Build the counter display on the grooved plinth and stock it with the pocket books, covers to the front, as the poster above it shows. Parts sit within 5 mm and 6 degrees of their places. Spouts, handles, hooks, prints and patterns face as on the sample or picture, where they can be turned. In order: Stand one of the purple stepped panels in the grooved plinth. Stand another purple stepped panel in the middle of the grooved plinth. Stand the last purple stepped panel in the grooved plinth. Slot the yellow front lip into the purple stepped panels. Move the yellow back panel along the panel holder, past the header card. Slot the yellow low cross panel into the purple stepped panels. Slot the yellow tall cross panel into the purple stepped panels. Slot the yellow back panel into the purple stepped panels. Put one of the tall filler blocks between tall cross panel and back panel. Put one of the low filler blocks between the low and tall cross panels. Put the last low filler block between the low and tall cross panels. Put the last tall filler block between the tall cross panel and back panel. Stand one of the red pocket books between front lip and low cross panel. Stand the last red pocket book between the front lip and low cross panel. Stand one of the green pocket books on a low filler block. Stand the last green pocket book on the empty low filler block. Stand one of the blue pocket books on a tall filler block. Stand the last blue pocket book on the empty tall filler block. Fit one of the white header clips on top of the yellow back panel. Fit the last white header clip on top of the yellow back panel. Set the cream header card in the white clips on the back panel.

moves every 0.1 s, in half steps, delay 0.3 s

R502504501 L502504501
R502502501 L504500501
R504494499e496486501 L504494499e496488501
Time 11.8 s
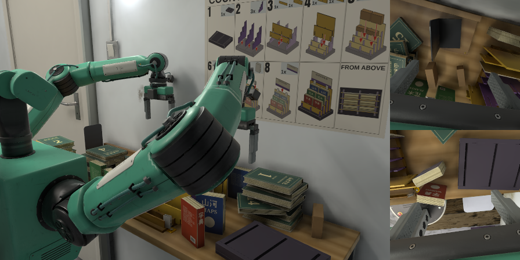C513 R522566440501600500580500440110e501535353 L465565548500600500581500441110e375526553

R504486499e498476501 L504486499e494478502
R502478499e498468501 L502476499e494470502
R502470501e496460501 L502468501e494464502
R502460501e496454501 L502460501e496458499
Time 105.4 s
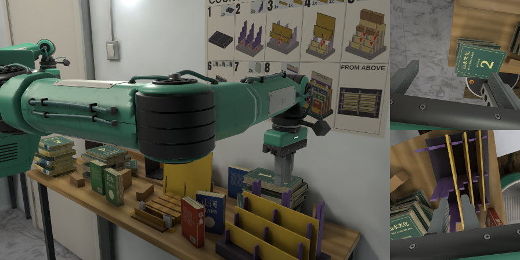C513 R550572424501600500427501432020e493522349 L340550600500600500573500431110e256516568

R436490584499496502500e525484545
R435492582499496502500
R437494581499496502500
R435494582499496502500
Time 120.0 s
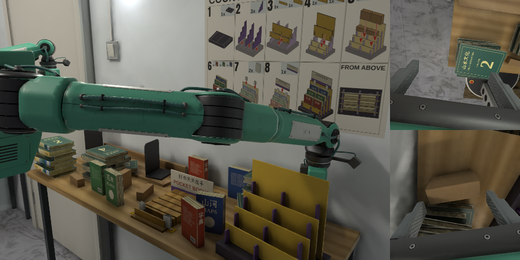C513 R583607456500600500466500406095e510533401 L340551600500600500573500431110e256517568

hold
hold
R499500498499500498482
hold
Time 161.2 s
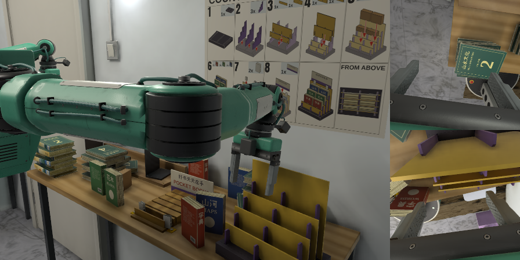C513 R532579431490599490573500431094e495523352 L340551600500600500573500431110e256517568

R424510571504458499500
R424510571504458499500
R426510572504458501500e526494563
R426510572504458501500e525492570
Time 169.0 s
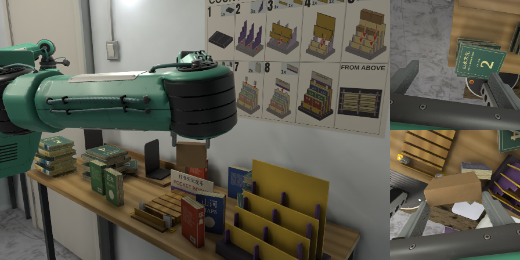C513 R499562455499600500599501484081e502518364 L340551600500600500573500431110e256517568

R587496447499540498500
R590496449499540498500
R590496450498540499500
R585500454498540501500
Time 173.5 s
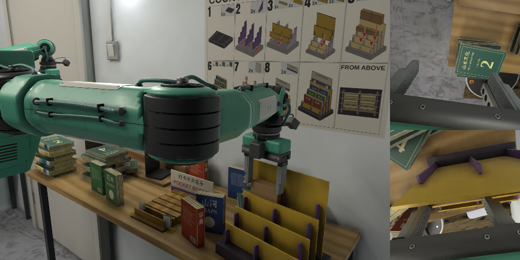C513 R542582433501600501567500426081e495524351 L340551600500600500573500431110e256517568

R499508498
hold
hold
R498500499
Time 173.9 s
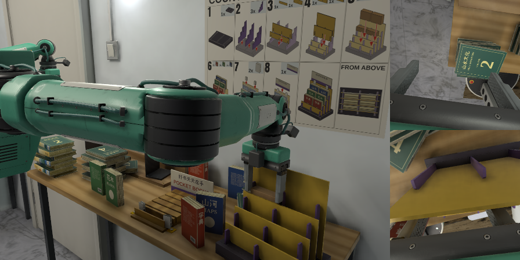C513 R542587433501600501567500426081e495524351 L340551600500600500573500431110e256517568

R498500499500500500510
hold
hold
hold
R499482498e500490500 Le500502500
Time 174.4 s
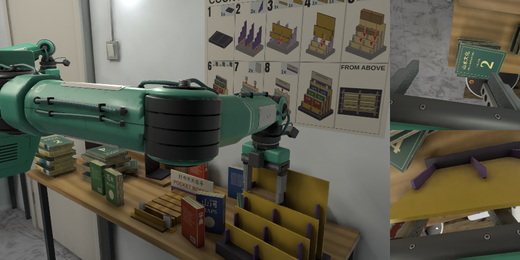C513 R542587433501600501567500426092e495524351 L340551600500600500573500431110e256517568

R499462498
R498446501
R497436503500500500518
R494422516
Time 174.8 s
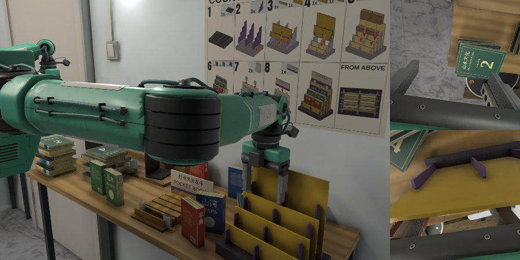C513 R542585433501600501567500426091e495524351 L340551600500600500573500431110e256517568

R488416530502500499500
R479430553501498498500
R470450572501498498500
R465476586503498497500e527480555
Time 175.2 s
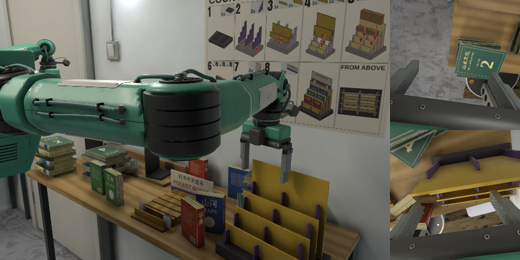C513 R541568436502600501567500426109e496521353 L340551600500600500573500431110e256517568

R463500591503498497500e525480555
R461512592503498497500
R463518593505498496500
R463522591505500496500
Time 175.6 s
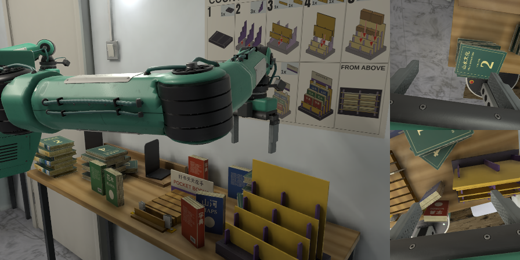C513 R536559450504600503568500427109e500518361 L340551600500600500573500431110e256517568

R463522591503500497500
R463522591503498497500
R463520591505498496500e516494572
R463520591505498496500e512492575
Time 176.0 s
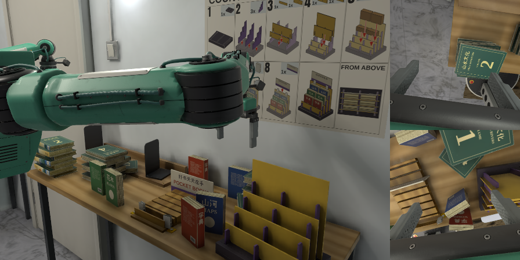C513 R527563473507600506569500427109e507516380 L340551600500600500573500431110e256517568

R463520591505498496500e510496580
R463522591503498497500
R465520591505498496500
R465520591505498495500
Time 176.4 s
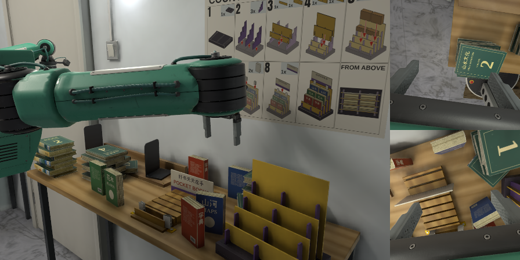C513 R520567491509599508570500428109e510515393 L340551600500600500573500431110e256517568

R465520591e494504585
R462522589505498496500e489502590
R464528587505498496500e486506585
R470540572
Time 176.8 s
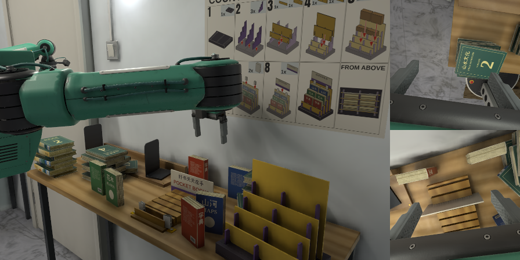C513 R512571512512599511571500429109e510517412 L340551600500600500573500431110e256517568

R476554556503500497500
R486560533
R492558515
R497536503
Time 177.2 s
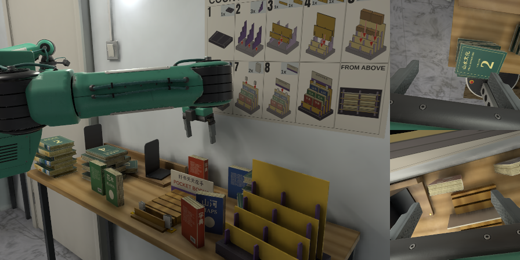C513 R504578531513598513571500430109e507519431 L340551600500600500573500431110e256517568

hold
hold
hold
hold
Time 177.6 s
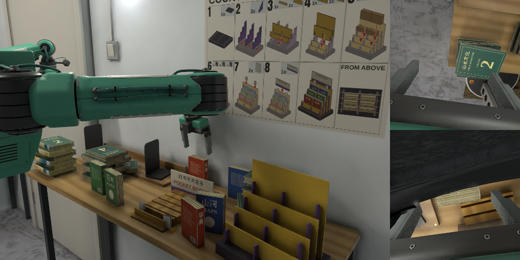C513 R502589537514598515571500430109e506525436 L340551600500600500573500431110e256517568

R501500498
hold
hold
hold
R500518492502496499500
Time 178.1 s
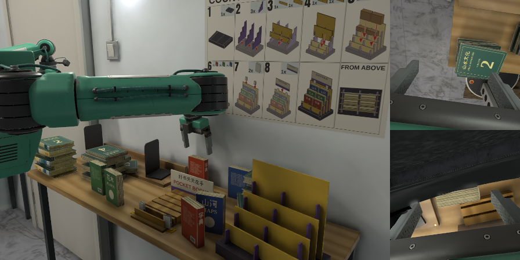C513 R502588537514598515571500430109e506525436 L340551600500600500573500431110e256517568

R499536488501492498500
R499546490e501512496
R499546498
R500538500
R499524498
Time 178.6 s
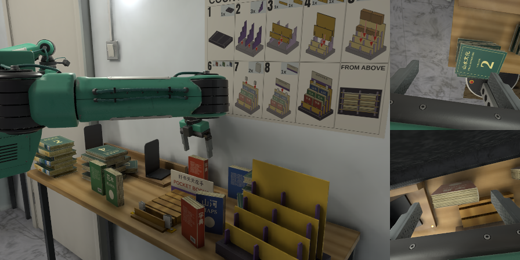C513 R502594535515598516574500432109e506527435 L340551600500600500573500431110e256517568

R499512498502500499500
R498508499
hold
R499502498
